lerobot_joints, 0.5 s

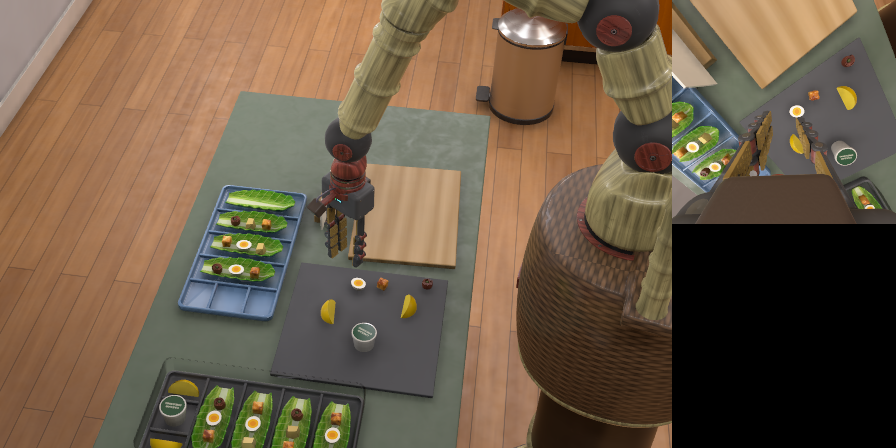R joints -5 25 41 94 -1 20 117, 533 43 956, 1 0 -100, -93 36 -1, 39. Torso joints 422. Base. Camera 46 1314 2316, 27 -67 -69, -93 -37 -1
{"j1.pos": -5.0, "j2.pos": 25.1, "j3.pos": 41.0, "j4.pos": 93.8, "j5.pos": -0.6, "j6.pos": 19.7, "j7.pos": 116.6, "grip.pos": 30, "t1.pos": 422.2, "forward.pos": 0.0, "left.pos": 0.0, "turn_left.pos": 0.0}

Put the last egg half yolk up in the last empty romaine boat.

{"j1.pos": -6.2, "j2.pos": 25.0, "j3.pos": 42.7, "j4.pos": 95.4, "j5.pos": -0.4, "j6.pos": 16.9, "j7.pos": 121.0, "grip.pos": 30, "t1.pos": 422.2, "forward.pos": -0.1, "left.pos": 0.0, "turn_left.pos": 0.0}
